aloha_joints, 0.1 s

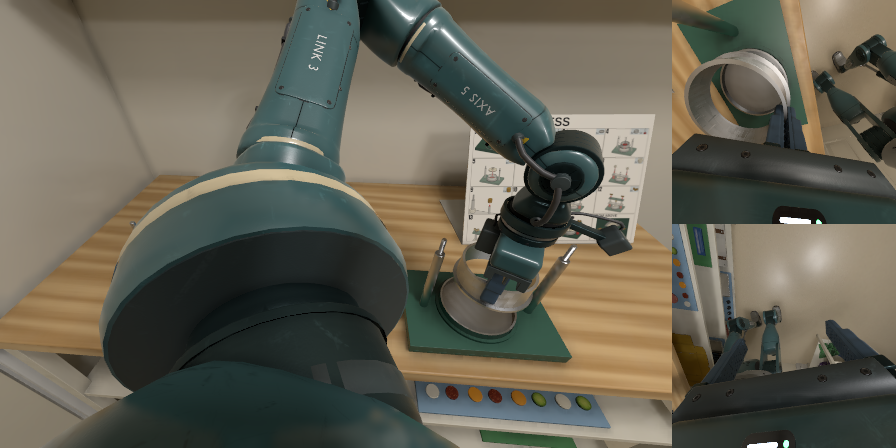R joints -9 120 31 128 -55 86 -132, 307 -281 263, 0 0 -100, 0 -100 0, 110. L joints -33 131 26 126 -68 60 0, 356 262 134, -1 0 -100, -78 -62 1, 4. Torso joints 424. Base. Head 72 39. Camera 55 81 483, 23 74 -64, 95 -30 0
[-0.578, 2.285, 0.451, 2.204, -1.186, 1.054, -0.008, 0.03, -0.154, 2.097, 0.538, 2.237, -0.952, 1.503, -2.311, 1.00, 0.424, 0.000, 0.000, 0.000, 1.263, 0.688]

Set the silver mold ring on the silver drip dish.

[-0.680, 2.315, 0.412, 2.214, -1.295, 0.939, 0.054, 0.00, -0.154, 2.096, 0.537, 2.237, -0.952, 1.503, -2.311, 1.00, 0.424, 0.000, 0.000, 0.000, 1.263, 0.688]
